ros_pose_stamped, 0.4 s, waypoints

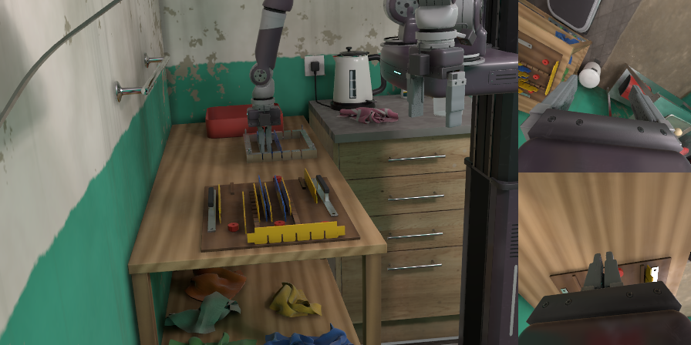R 460 -251 90, 0 0 -100, -100 0 0, 9. L 186 434 317, -1 0 -100, -35 94 0, 94. Base. Camera 560 1507 571, -4 -95 -30, -100 6 -6
right_pose: {position: {x: 0.4596, y: -0.2515, z: 0.0904}, orientation: {x: -0.707, y: 0.707, z: -0.001, w: 0.001}}
right_gripper: {position: 0.0085}
left_pose: {position: {x: 0.1864, y: 0.4336, z: 0.3174}, orientation: {x: 0.178, y: -0.984, z: 0.001, w: 0.003}}
left_gripper: {position: 0.0940}
base: {forward: 0.0000, left: 0.0000, turn_left: 0.000}

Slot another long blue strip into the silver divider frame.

right_pose: {position: {x: 0.4884, y: -0.0919, z: 0.0907}, orientation: {x: -0.707, y: 0.707, z: 0.002, w: 0.004}}
right_gripper: {position: 0.0093}
left_pose: {position: {x: 0.1865, y: 0.4343, z: 0.3171}, orientation: {x: 0.178, y: -0.984, z: 0.001, w: 0.003}}
